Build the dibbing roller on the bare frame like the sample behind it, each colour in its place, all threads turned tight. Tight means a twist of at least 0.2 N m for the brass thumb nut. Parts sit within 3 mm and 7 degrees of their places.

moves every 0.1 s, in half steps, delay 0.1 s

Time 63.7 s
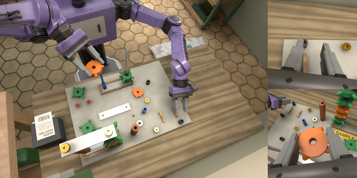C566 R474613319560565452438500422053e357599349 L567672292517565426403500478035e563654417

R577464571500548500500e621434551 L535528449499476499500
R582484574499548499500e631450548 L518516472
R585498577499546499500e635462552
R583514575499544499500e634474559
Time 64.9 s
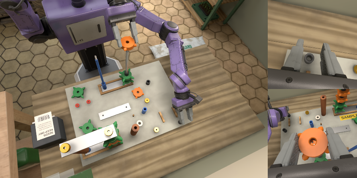C566 R500611343527564428406500465053e403584370 L573677284527564428406500465035e558655406

R497510500500516500500 L500506500
R496522498500528500500e533506515 L500516500
R497534500500528500500e535510506 L500532500
R500538500e524512491 L501546499
R500538500 L500556497
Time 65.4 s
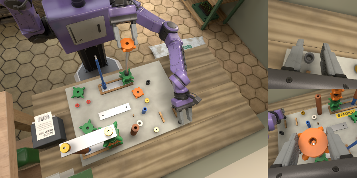C566 R500614343519564426403500475053e407585371 L573679284527564428406500465035e558656407

R497532500 L499558499
R497526500 L497546500e497526500
R499526501 L499534501
R501534501 L500518500
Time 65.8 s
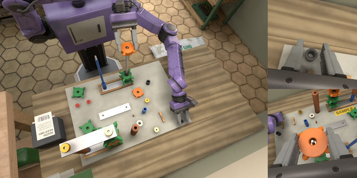C566 R500620343517564425403500478053e408586369 L573688284527564428406500465035e558660407

R500548500
R500572500 L500502500
R499594501
R499616501
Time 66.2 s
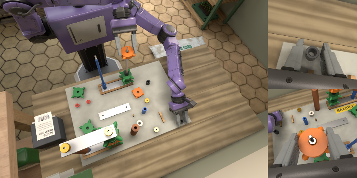C566 R500627343517564425402500478053e409587367 L573691284527564428406500465035e557662407

R499626501
R500626500
R499616501
R499598501
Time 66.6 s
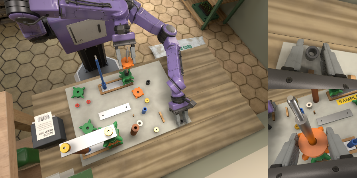C566 R500647343517564425402500478053e412591362 L573691284527564428406500465035e557662407

R499576501
R500550500
R500530500
R500514500
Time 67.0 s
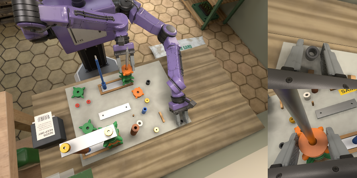C566 R500661343517564425403500478053e416595359 L573691284527564428406500465035e557662407

hold
hold
hold
R499500501500500500512 L500500500500500500465
R500498503
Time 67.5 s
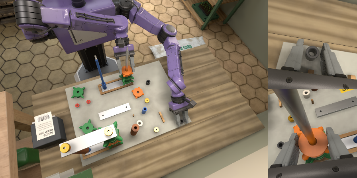C566 R500663343517564425403500478053e417596358 L573691284527564428406500465035e557662407

R497490508
R497476517 L500498500
R495454524 L500488500
R496432523500498500500 L499472501
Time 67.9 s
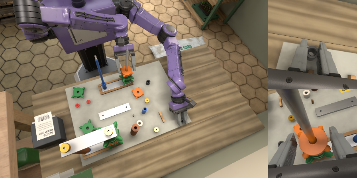C566 R500662344517564425403500478065e417596359 L573691284527564428406500465023e557662407

R503406506500492500500e465470518 L488450508500504500500
R510384485500488500500 L475430517500512500500
R517374462500482500500 L456414532500522500500
R522372447500480500500 L440402544500530500500
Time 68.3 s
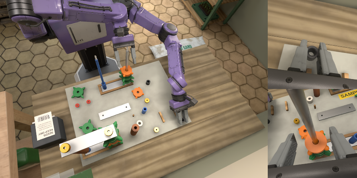C566 R500648346520564426403500474065e412591362 L572684285526564428406500467023e558659408

R524376434500480500500 L426400555500536500500
R526382425499480499500 L418398559500540500500
R526398408499482499500 L416398562500542500500e520472542
R525422392499484499500 L414400563501542501500e516476535
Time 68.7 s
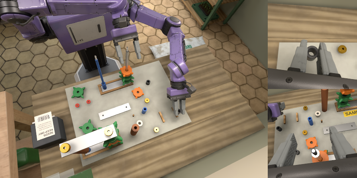C566 R504627336528565429407500464065e406590360 L561668293512564424401500484023e563653416

R522460373 L413402565501542501500
R518498366 L413402565501542501500
R512534366 L412402567501544499500
R509560372499502499500 L412400567500544500500
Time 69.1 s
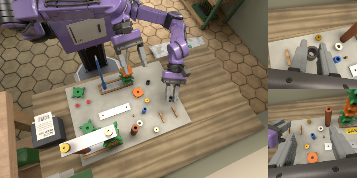C566 R508618317533565431410500457065e407594354 L547652303494564423400500508023e565649421

R505576378499504499500 L412402567500544500500
R503586383499508499500 L412400567501544501500
R503590385500508500500 L412402567501544501500
R504592387500508500500 L411400569501542501500
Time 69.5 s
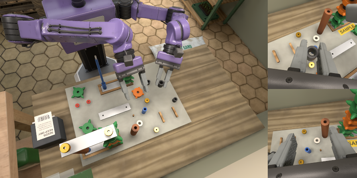C566 R509629296531565430409500459065e409602346 L532636314476564427405501532023e565643424

R504586393500508500500 L411402572500542500500
R504580404 L409406573500540500500
R501562425499504499500 L408412577500538500500e488466484
R502544449497504500500 L405422580501534501500e488470484
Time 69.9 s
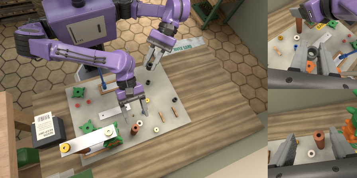C566 R510643278528565429407500463065e414612340 L518620326460564435415501553023e564637423

R501524472 L408446577e492478491
L417472572e497488500
L437496556500502500500
L457506539500498500500
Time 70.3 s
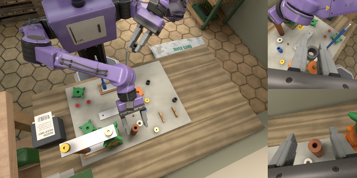C566 R510649271527564428406500465065e416616338 L503610338451564441423500564023e563633421

L477510522
hold
hold
hold
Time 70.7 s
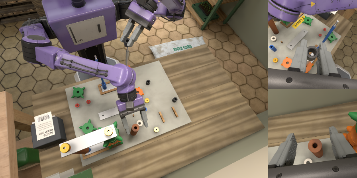C566 R510649271527564428406500465065e416616338 L497611343451564441423500564023e563633422

hold
R500506500501500499478 L500512500
R500516500 L500524500e506508516
R500534500 L500536500e509508524
R500548500 L500540500e510512526
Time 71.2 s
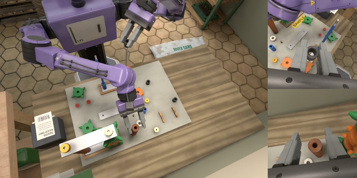C566 R510649271527564428406500465043e416616338 L497612343451564441423500564023e564634423

R500556500 L500538500e508510520
R500558500 L500534500e508514517
R499548501 L500530500e505512512
R500534500 L500532500e505514512
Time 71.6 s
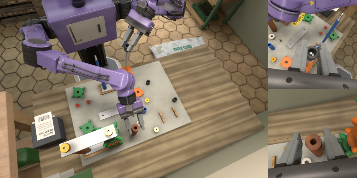C566 R510658271527565429406500465043e416619336 L497618343451564441423500564023e565636427

L500542500e508524514
R500508500 L500562500
L500592500
L500616500
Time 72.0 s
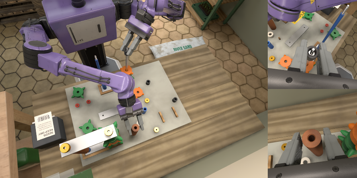C566 R510662271527564428406500465043e416620335 L497625343451564441423500564023e566639429

L499630501
L499628501
L499610501
L499586501
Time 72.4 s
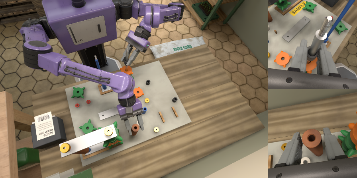C566 R510662271527564429406500465043e415620335 L497645343451564441423500564023e568647437

L500558500
L500534500
L500518500
hold
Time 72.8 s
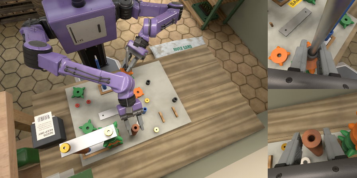C566 R510662271527564429406500465043e415620335 L497657343451564441423500564023e569650441

hold
hold
R500500500500500500460 L500500500500500500540
R500500500500500500460 L500498500500500500540
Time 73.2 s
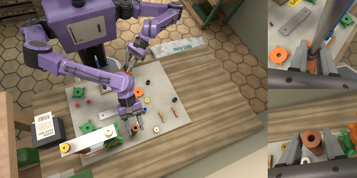C566 R510662271527564429406500465043e415620335 L497658343451564441423500564023e569650442

R500500500500500500465 L504490504500500500535
R500500500 L511478512
R500490500 L523460522
R499474501 L540448528500502500500
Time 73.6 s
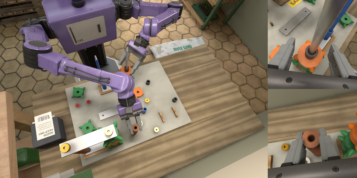C566 R510662271527564428406500465029e415620335 L498656344451564441423500564066e569650442

R497444506500498500500 L564450522500508500500
R492416512500494500500 L586466510500514500500
R483396526500486500500 L598492488500516500500
R474386543500478500500 L593520468500516500500
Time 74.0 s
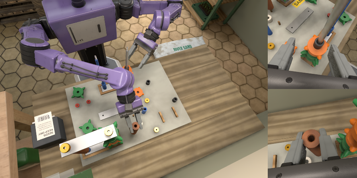C566 R510653272528564429407500463029e415618336 L509649348449564443426500567066e569648448

R462384557500470500500 L574552445500512500500e502520473
R458386566500466500500e409442508 L549576430501510499500e502530455
R452388572500462500500 L519594423500510500500
R452392577500460500500 L492604423500514500500
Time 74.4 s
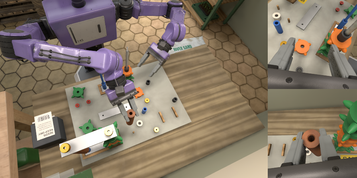C566 R504634281540564434414500449029e403609337 L521657339444564448431500573066e569651446

R450394579500458500500 L467602435500518500500
R450396582500458500500 L454592447499520499500
R449396580500458500500 L455570463499518499500
R449394583500458500500 L467548476499514499500
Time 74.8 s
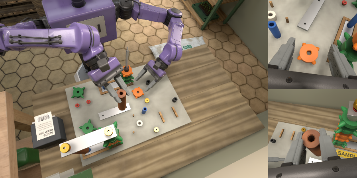C566 R496617294554564445429500430029e388602339 L517673328439564454439500579066e568656435

R447394584500458500500 L481526488
R447394584501458501500
R447396584501458501500
R446398586500456500500
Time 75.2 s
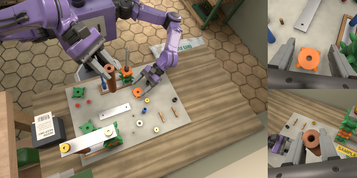C566 R487599308565564459447500415029e377600341 L513678326437564456443500582066e567659430

R444404590500456500500
R441412593500456500500
R446436591500460500500
R453460585500466500500
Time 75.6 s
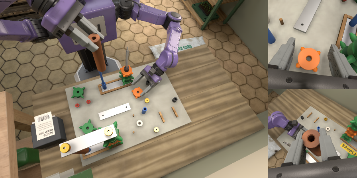C566 R478584322573564476469500405029e371598344 L513678326437564456443500582066e567659430

R466488567501474499500
R477506546503484500500
R489510526
R495508513501496501500
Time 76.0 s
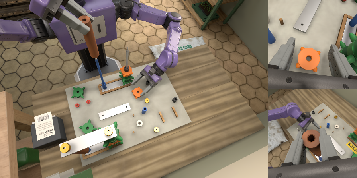C566 R472581333576564487483500402029e366599344 L513678326437564456443500582066e567659430

hold
hold
hold
R499510499 L500506500
R500522500 L500516500
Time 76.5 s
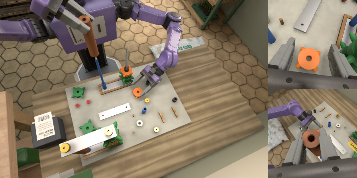C566 R472582334575565488484500401029e365600344 L513678326437564456443500582066e567659430

R501534499 L500532500
R501538499 L500546500
R499536499 L500556500
R500532500 L500558500
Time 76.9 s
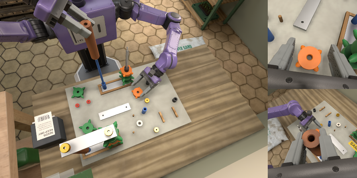C566 R472587334575564488484500401029e363602343 L513682326437564456443500582066e567660431

R499526501 L500548500
R499526501 L500534500
R499534501 L501520501
R500548500
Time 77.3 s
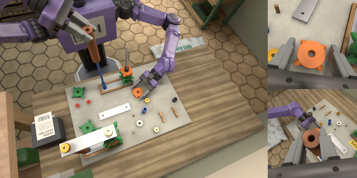C566 R472592334575564488484500401029e361604342 L513690326437564456443500582066e566662431

R500572500
R500596500
R500616500
R499628499
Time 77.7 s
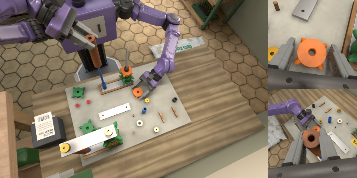C566 R472602334576564488484500401029e358609340 L514692326437564456443500582066e566663432

R500634500
R499636501
R499628501
R499618501
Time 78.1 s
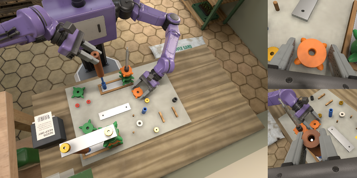C566 R472624334576564488484500401029e352617337 L513692326437564456443500582066e566663432

R499596501
R499576501
R500550500
R500530500
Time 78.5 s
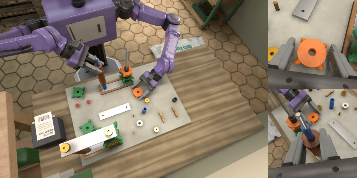C566 R472641334576564488484500401029e348624336 L513692326437564456443500582066e566663432

R500514500
hold
hold
R500502500500500500512 L500500500500500500460
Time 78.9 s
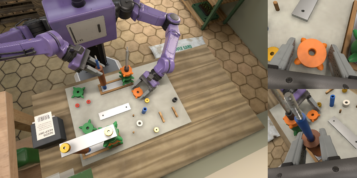C566 R472645334576564488484500401029e348625336 L513692326437564456443500582066e566663432

R500500500 L500500500500500500460
R493490501 L500500500500500500460
R483474502 L500498500500500500490
R467450506500502500500 L500488500500500500490
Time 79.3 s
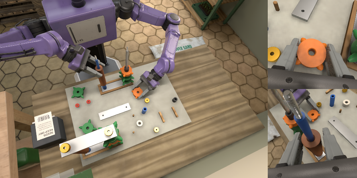C566 R472645334576564488484500401041e348625336 L513692326437564456443500582053e566663432

R456426508500506500500 L500472500500500500490
R453400511500514500500 L500442497
R454380512500522500500 L500414497
R466374510500528500500 L500388494500498500500e499472479
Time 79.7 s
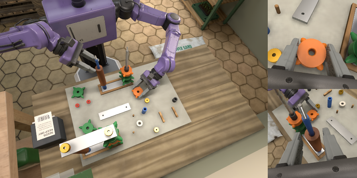C566 R465634335575564485481500402041e344623339 L514688326437564456443500582053e567661431

R477378505500532500500 L502372493
R499402487500530500500 L502364490
R521428467500528500500 L502362490
R550464440500524500500 L502362490500498500500
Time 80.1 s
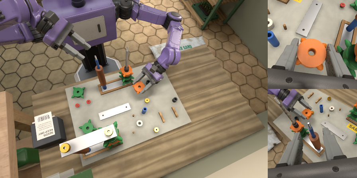C566 R461615336572564473465500406041e345614343 L514668325438564456442500582053e567656428

R572492419499520501500 L503362489
R587520409499514501500 L503362489
R593536403499510499500 L502362490
R593546403499508499500 L497362494
